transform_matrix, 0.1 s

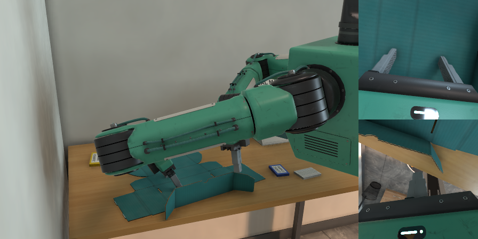R 318 76 109, -22 8 -97, 10 -99 -10, 0. L 533 155 18, -16 -43 -89, -93 36 0, 90. Base. Camera -217 959 649, 63 -70 -34, -75 -66 0
right matrix: 0.970 0.100 -0.222 0.318 0.120 -0.990 0.075 0.076 -0.212 -0.099 -0.972 0.109; gripper: 0.000
left matrix: -0.316 -0.935 -0.163 0.533 -0.830 0.356 -0.430 0.155 0.460 -0.001 -0.888 0.018; gripper: 0.090
base: 0.000 0.000 0.000

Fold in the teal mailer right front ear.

right matrix: 0.978 -0.056 -0.201 0.298 -0.042 -0.996 0.073 0.073 -0.205 -0.063 -0.977 0.102
left matrix: -0.325 -0.931 -0.167 0.530 -0.830 0.365 -0.422 0.155 0.454 0.002 -0.891 0.004
